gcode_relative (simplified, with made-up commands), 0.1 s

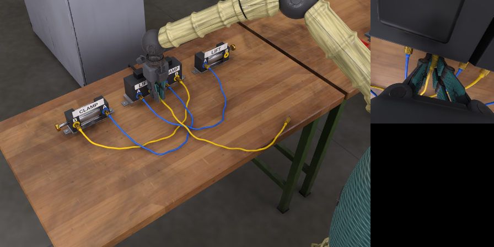R 916 -159 50, -1 0 -100, -41 -91 0, 14. Camera 275 787 1069, 33 -61 -72, -87 -49 1

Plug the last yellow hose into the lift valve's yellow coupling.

G91 G1 X1.4 Y-0.9 Z0.0 A0.0 B0.0 C0.0 S0.0
